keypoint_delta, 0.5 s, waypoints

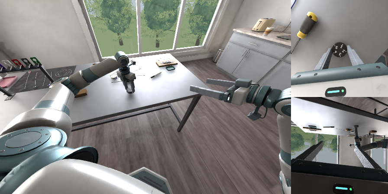R 268 294 364, -55 36 75, -83 -12 -55, 128. L -124 515 578, 6 99 9, 84 0 -54, 59. Camera 1395, 0 72 69, 100 0 0

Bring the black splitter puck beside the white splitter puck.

R500500500500500500500500500 L424444576488490591483489509
